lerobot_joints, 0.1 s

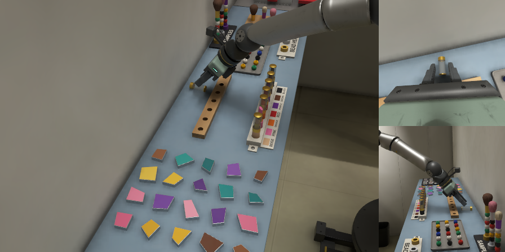R joints -33 65 -48 78 80 22 141, 800 50 45, 64 -9 -76, -14 -99 0, 32. Torso joints 494. Base. Camera 500 1000 689, 26 -72 -64, -95 -32 -3
{"j1.pos": -33.5, "j2.pos": 65.3, "j3.pos": -47.6, "j4.pos": 78.3, "j5.pos": 79.7, "j6.pos": 22.4, "j7.pos": 141.2, "grip.pos": 29, "t1.pos": 494.4, "forward.pos": 0.0, "left.pos": 0.0, "turn_left.pos": 0.0}

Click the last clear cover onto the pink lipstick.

{"j1.pos": -33.0, "j2.pos": 66.3, "j3.pos": -46.2, "j4.pos": 78.2, "j5.pos": 81.0, "j6.pos": 20.8, "j7.pos": 140.3, "grip.pos": 29, "t1.pos": 494.4, "forward.pos": 0.1, "left.pos": 0.0, "turn_left.pos": 0.0}
